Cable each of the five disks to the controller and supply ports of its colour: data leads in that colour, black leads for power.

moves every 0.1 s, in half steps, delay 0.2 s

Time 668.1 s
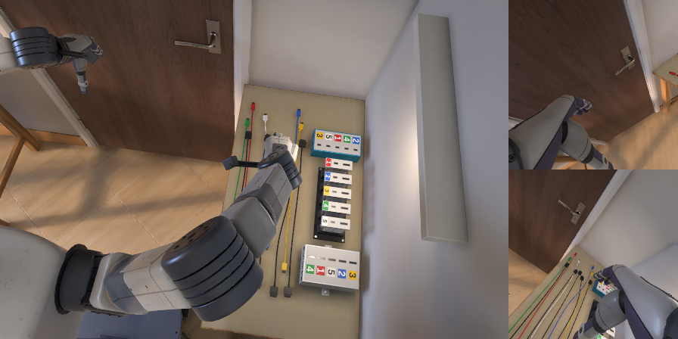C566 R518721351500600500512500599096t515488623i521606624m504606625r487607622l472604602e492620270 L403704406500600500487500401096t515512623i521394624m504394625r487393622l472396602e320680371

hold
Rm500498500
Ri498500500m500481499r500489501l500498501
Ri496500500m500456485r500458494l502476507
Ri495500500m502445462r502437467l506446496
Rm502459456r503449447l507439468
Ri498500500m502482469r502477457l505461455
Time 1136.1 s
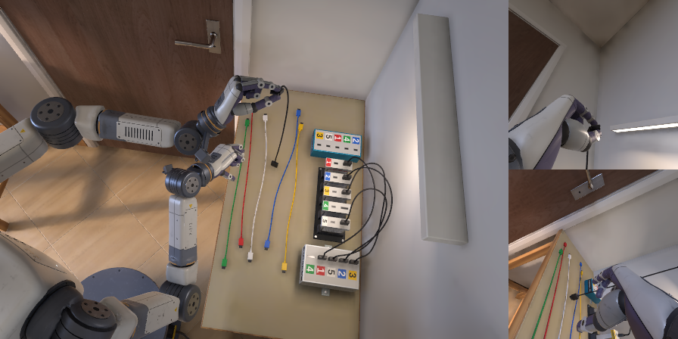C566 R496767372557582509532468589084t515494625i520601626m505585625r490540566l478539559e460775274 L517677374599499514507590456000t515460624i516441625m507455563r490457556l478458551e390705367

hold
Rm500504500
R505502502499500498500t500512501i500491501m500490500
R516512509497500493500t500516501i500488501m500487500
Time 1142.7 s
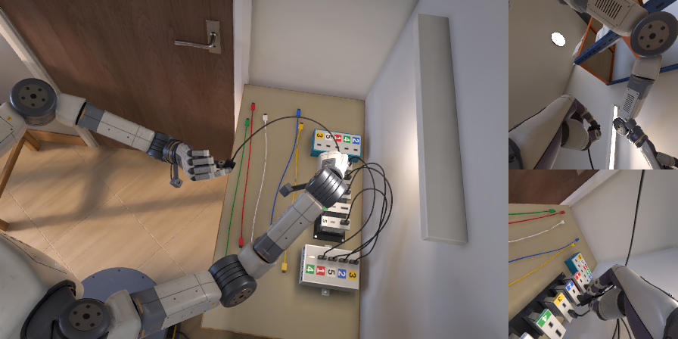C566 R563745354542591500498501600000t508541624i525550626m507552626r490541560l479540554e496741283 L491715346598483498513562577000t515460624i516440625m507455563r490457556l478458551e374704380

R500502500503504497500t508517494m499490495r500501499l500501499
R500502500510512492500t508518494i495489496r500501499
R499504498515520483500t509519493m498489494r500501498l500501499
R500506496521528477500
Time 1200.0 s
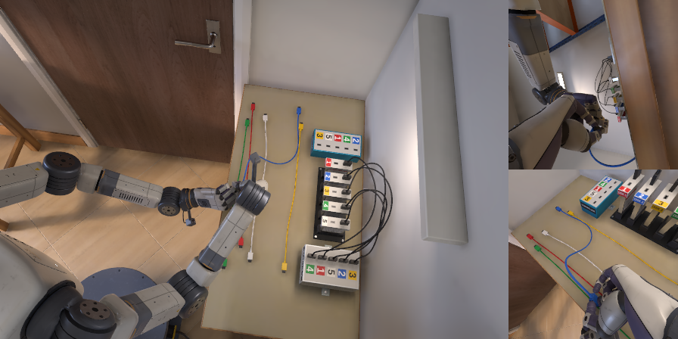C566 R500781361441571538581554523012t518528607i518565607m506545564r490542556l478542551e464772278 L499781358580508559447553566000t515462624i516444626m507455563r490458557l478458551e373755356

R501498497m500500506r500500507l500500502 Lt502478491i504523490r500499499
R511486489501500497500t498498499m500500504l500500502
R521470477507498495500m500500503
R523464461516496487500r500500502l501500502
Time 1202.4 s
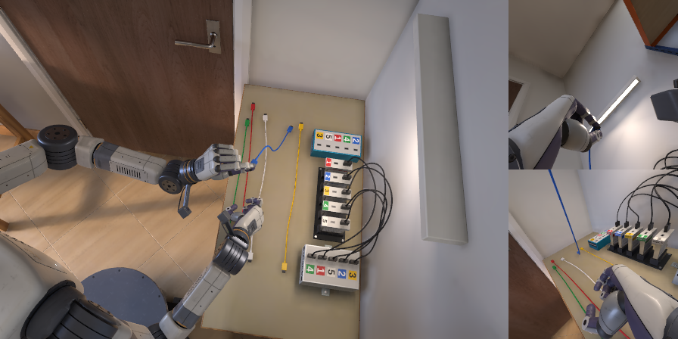C566 R500776344465565567590505543015t517526607i517568608m506543574r490540566l479539560e447782245 L505710347600498505501600506000t516462624i518444626m507455562r490457556l478458551e378734368

L498406505473522485500e516444513
L498412505475520486500e516450509
L498424505478518487500e513456506
L496440506483514489500e511456506
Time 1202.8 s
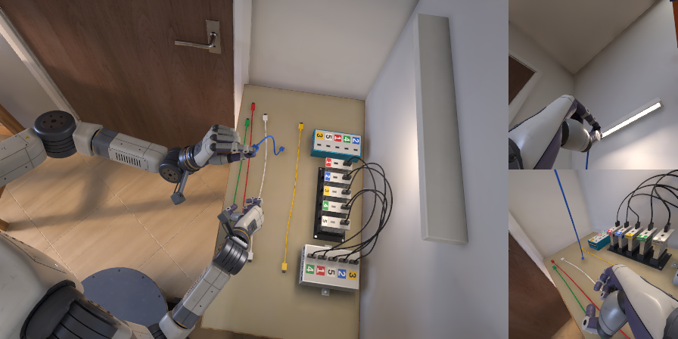C566 R500776344464565567590505543015t517526607i517568608m506543574r490540566l479539560e447782244 L504691347599488491511598485000t516462624i518444626m507455562r490457556l478458551e381723371

L498458505489508494500e506468504
L499478503492504497500
L500492500
hold
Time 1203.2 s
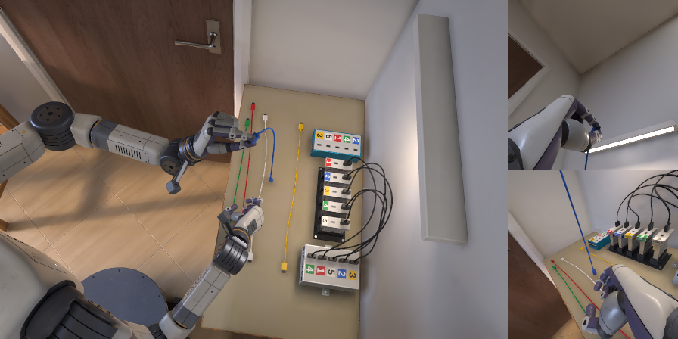C566 R500776344465565567590505543015t517526607i517568608m506543574r490540566l479539560e447782244 L504681348597482485514596475000t517462624i518444626m507455562r490457556l478458551e383717372

hold
hold
hold
hold
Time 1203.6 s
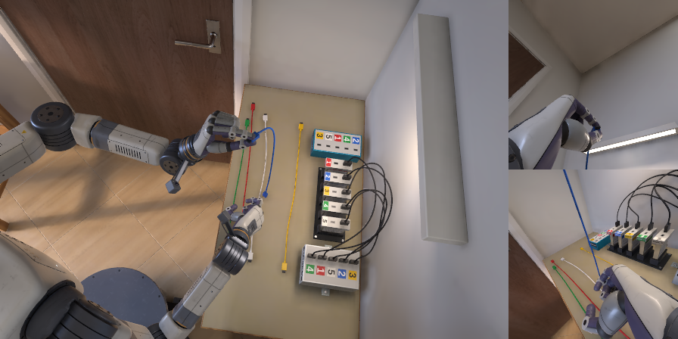C566 R500776344464565567590505543015t517526607i517568608m506543574r490540566l479539560e447782244 L504681348597482485514596475000t517462624i518444626m507455562r490457556l478458551e383717372

hold
hold
Ri500500501
Rt501496507i500506509m500500509
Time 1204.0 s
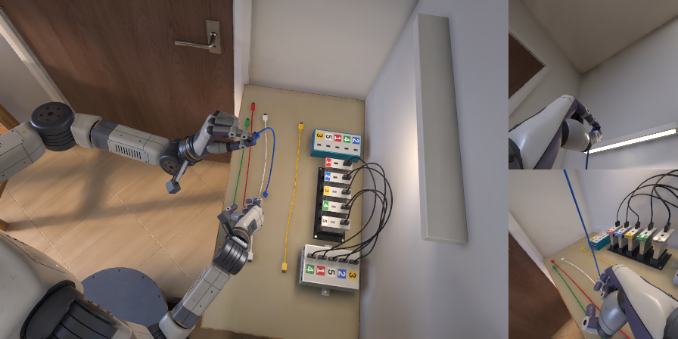C566 R500776344464565567590505543015t517526607i517568608m506543574r490540566l479539560e447782244 L504681348597482486514596475000t517462624i518444626m507455562r490457556l478458551e383717372

Rt501484515i501520516m499507528
Rt499470517i504531515m499533546
Rt499468509i504527507m500557540
Rt498479501i503515499m501549521
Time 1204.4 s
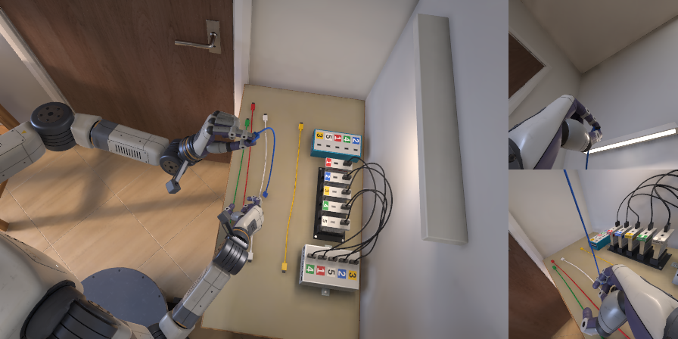C566 R500776344464565567590505543045t518510622i518590625m505551604r490540566l479539560e447782244 L504681348597482486514596475000t517462624i518444626m507455562r490457556l478458551e383717372

Rt498490498i504506499m501533504
Rm501514500
hold
Rm500502500
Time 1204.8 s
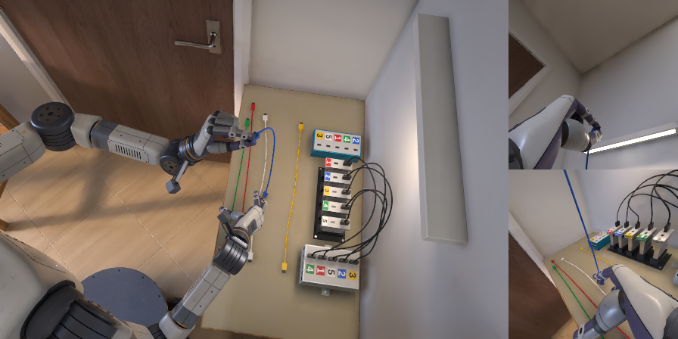C566 R500776344464565567590505543096t515488623i523605625m506604625r490540566l479539560e447782244 L504681348597482486514596475000t517462624i518444626m507455562r490457556l478458551e383717372

R500502500499498496500t500506501i500490501m500493499
R501506502498496490500t500512501i500484501m500488499
R503514501496494480500t500515501i500485501m500488500
R503522501495492470500t500513500i500488500m500487500
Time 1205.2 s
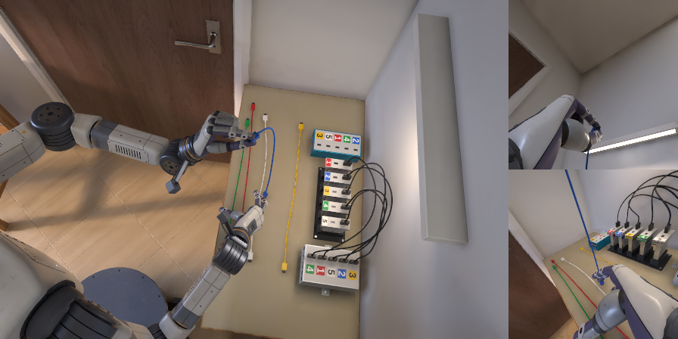C566 R500777344466567566590502544089t515494624i524596625m507599625r490540566l479539560e447782244 L504681348597482486514596475000t517462624i518444626m507455562r490457556l478458551e383717372

R503526503493490460500t500513500i500487500m500487500
R504528505491490454500t500513500i500488500m500488500
R504530505489490450500t500513500i500488500m500488500
R504530505489488450500t500511500i500493500m500488500
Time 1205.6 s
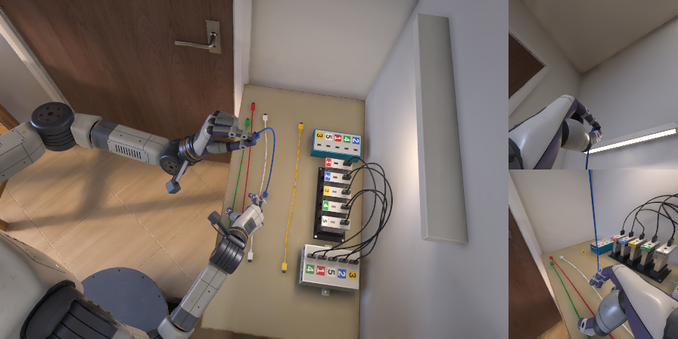C566 R501782345480577561585483550055t515511624i524579625m506583625r490540566l479539560e447782240 L504681348597482486514596475000t517462624i518444626m507455562r490457556l478458551e383717372

R504530505487488451500t500509500i500495500m500490500
R504530505487488451500t500502500i500496500m500495500
R503528507487488451500t500503500m500497500
R503528507486488452500
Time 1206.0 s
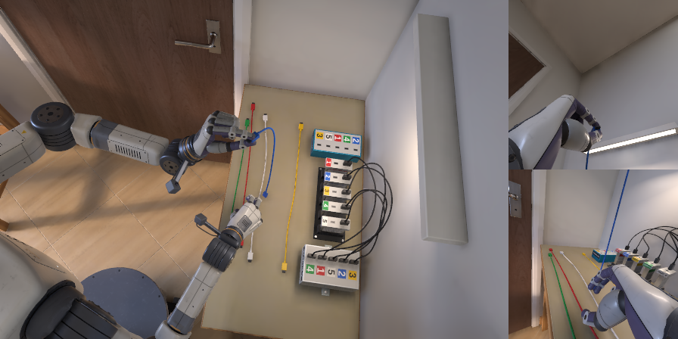C566 R503788345503585553570460559034t515522624i524571625m506571625r490540566l479539560e446781236 L504681348597482486514596475000t517462624i518444626m507455562r490457556l478458551e383717372

R504526509484490453500t501511498i499495499m500495499r500500498l500501498
R504524511482490453500t500505499i500497499m500498499r500500499l500500499
R503522514480490454500t500499500i500501500m500501500r500500501l501500500
R504520516476492456500r500500501l500500501
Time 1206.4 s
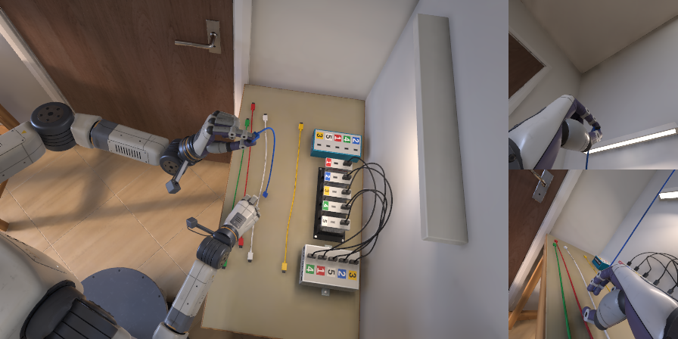C566 R505794347528585544549448570023t515529623i523566625m506567624r490540565l478539559e445781235 L504681348597482486514596475000t517462624i518444626m507455562r490457556l478458551e383717372

R505518518473494457500l500500501
R508518525468498461500t499495501
R510514532464502467500t499493502
R512502542458510475500t500492502e522504573
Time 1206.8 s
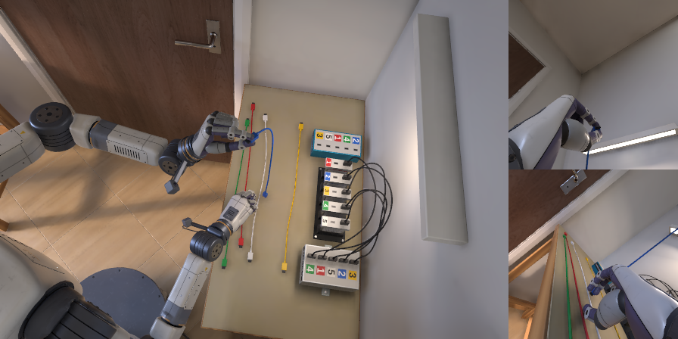C566 R506795350552580530530450581025t515529623i524569625m506570625r490540566l479539560e444782240 L503681348597482486514596475000t517462624i518444626m507455562r490457556l478458551e383717372

R511488545456518485500t502492502e537496591 L504502505
R510470548457524495500t503494501e551484609
R507458546458526503500t501499500e559472619
R508456544459528505500t500503499e567458622
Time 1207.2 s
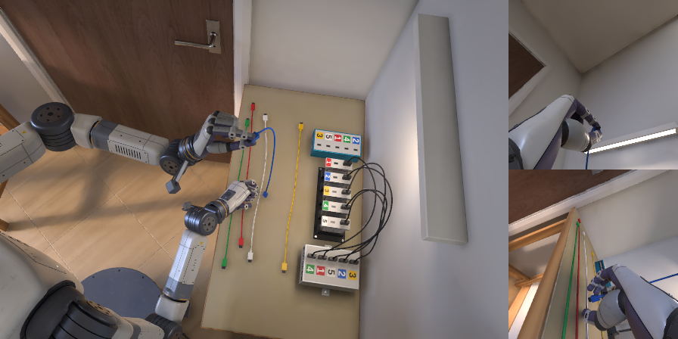C566 R508793357562578501534472590033t515521625i524569625m506570625r490540566l479539560e451781257 L504682348597482486514596475000t517462624i518444626m507455562r490457556l478458551e383717372

R514466537459530505500e561448618
R524482527461528504500e541448600
R529498514467522504500t500501500e530454576
R528512500480514504500e521474537
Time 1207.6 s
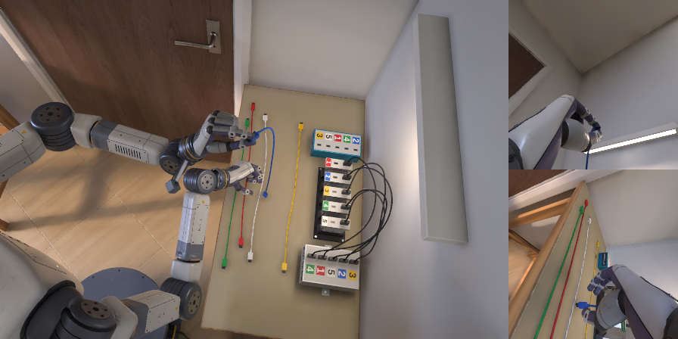C566 R511786363557576467552498585031t515523624i524569625m506570625r490540566l479539560e462772280 L504681348597482486514596475000t517462624i518444626m507455562r490457556l478458551e383717372

R524518491490506502500
R513516490498502501500
hold
hold
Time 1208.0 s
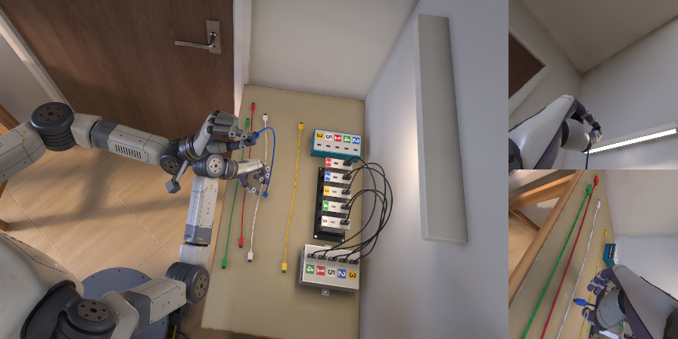C566 R516788362553573456558507581031t515524624i524569625m506570625r490540566l479539560e465769284 L504681348597482486514596475000t517462624i518444626m507455562r490457556l478458551e383717372

hold
R500500500
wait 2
R506506498498502501500t500504500i500496500m500496500
R512512493498504501500
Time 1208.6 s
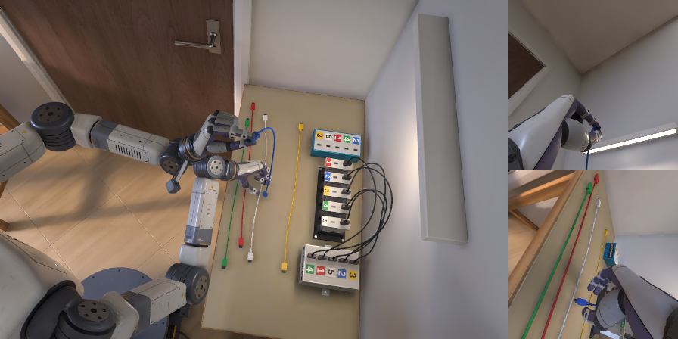C566 R516789362553573456558507581031t515524624i524569625m506570625r490540566l479539560e465769284 L504681348597482486514596475000t517462624i518444626m507455562r490457556l478458551e383717372

R515518490498504501500t500504500i500496500m500496500
R516520487500504500500t500499500i500501500m500501500
R513518489t500506499i500497500m500498500r500500499l500500499
R510512492500502500500t500502500i500498500r499500500l501500500
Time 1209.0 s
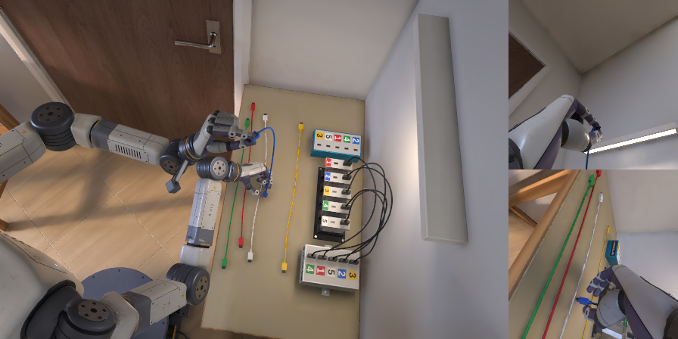C566 R518792360551573454560508580023t515528624i524565625m506566625r490540566l479539560e466769283 L504681348597482486514596475000t517462624i518444626m507455562r490457556l478458551e383717372

R505506496t500507498i500496499m500496499r500500499l500500499 Lt504479492i503523489
Rt500499500i500499500m500499500r500500501l500500501
Rt500506498i499496499m500497499r500500499l500500499
Rt500500502i500497501m500497501r500500501l501500500
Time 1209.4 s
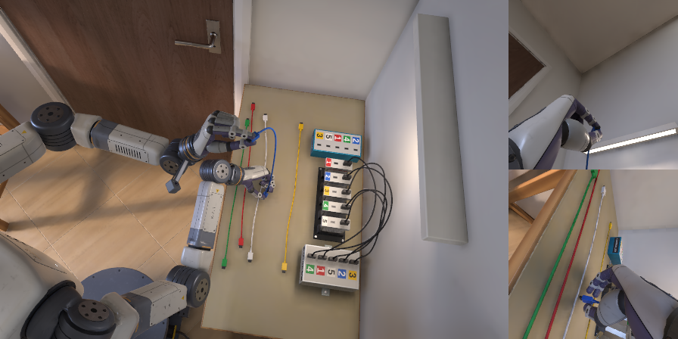C566 R520794359551573454560508579015t515532623i524562625m506563624r490540566l478539559e466769282 L504681348597482486514596475000t517463625i516445626m507455562r490457556l478458551e383717372

Ri500497501m500497501
Rt500500502i501497501m500497501l500500501
Rt500505500i500494500m500495500 Lt501477491
Rt500506500i500493500m500495500
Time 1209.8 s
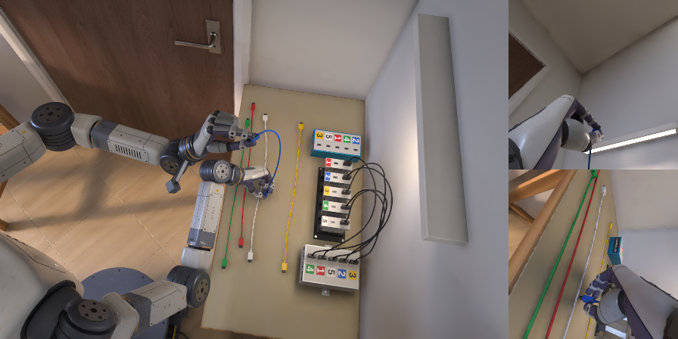C566 R520793359551573454560508579012t515533625i524559626m506560625r490540566l479539559e466769282 L504681348597482486514596475000t518463625i516445626m507455562r490457556l478458551e383717372

Rt500506500i500493500m500495500
Rt500506498i499495498m500497499r500500499
Rt501516494i498492496m499493496r500500497l501500498
Rt503528489i496486494m499487494
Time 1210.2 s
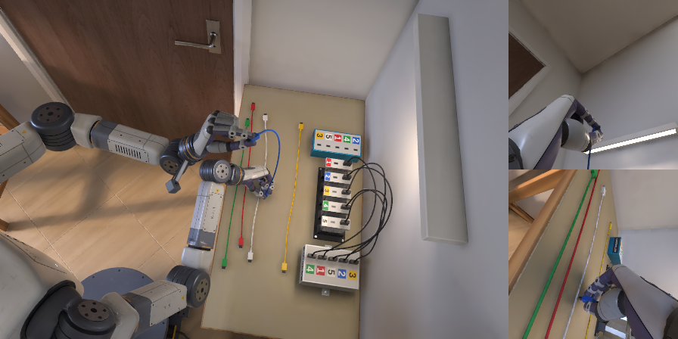C566 R520793359551573454560508579006t515535626i524554627m507556626r490540566l478539560e466769283 L504681348597482486514596475000t518463625i516445626m507455562r490457556l478458551e383717372

Rt503530488i496484494m499486493r500500497l501500497
Rm499486494r500500497l501500497
R500496500r500500497 Lt500478491
R500494500r500500497l500500498
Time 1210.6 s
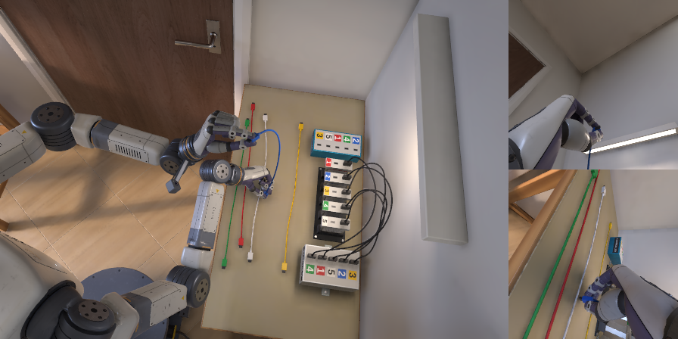C566 R520793359551573454560508579003t515536625i524554626m508555626r490540563l479539557e466769282 L504681348597482486514596475000t518463625i516445626m507455562r490457556l478458551e383717372

R501490502r500500497l500500498
R501490502
R500492500r500501497l500501498
hold
